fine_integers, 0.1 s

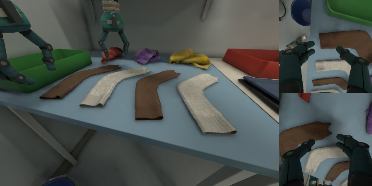R 654 -82 73, -1 6 -100, 4 -100 -6, 56, tips 0 -37 146, 12 36 147, -12 36 147. L 490 141 81, 6 -2 -100, 90 -44 6, 56, tips 0 37 145, 12 -36 147, -12 -36 147. Base. Head -20 35. Camera 182 -30 175, 77 -28 -58, -34 -94 0
65413,-8189,7279,-30851,-681,130,5568,0,-3690,14563,1151,3588,14668,-1152,3588,14668,49005,14083,8059,26219,16387,636,5551,0,3680,14532,1151,-3581,14680,-1152,-3582,14680,0,0,0,-3492,6188

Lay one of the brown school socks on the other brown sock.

65929,-7946,6780,-30698,-2699,12,5610,0,-3698,14569,1152,3642,14693,-1151,3642,14693,49097,13723,7359,25759,16897,627,5587,0,3721,14588,1152,-3586,14606,-1152,-3586,14606,18,1,-1,-3485,6186
